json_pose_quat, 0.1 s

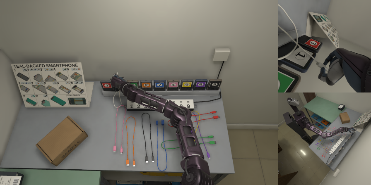R 588 -628 189, 30 -89 -35, 95 29 7, 3, tips 15 27 90, 15 48 92, 6 38 55, -8 36 48, -19 35 44. Base. Camera 160 25 1240, 23 -47 -85, -95 -31 -8
{"arm": {"position": [0.588, -0.628, 0.189], "rotation": [0.474, 0.503, 0.650, -0.316], "gripper": 0.003, "thumb": [0.015, 0.027, 0.090], "index": [0.015, 0.048, 0.092], "middle": [0.006, 0.038, 0.055], "ring": [-0.008, 0.036, 0.048], "little": [-0.019, 0.035, 0.044]}, "base": [0.000, 0.000, 0.000]}

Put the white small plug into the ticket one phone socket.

{"arm": {"position": [0.588, -0.628, 0.183], "rotation": [0.495, 0.485, 0.639, -0.334], "gripper": 0.000, "thumb": [0.016, 0.031, 0.089], "index": [0.016, 0.045, 0.090], "ring": [-0.008, 0.035, 0.048], "little": [-0.018, 0.035, 0.043]}}
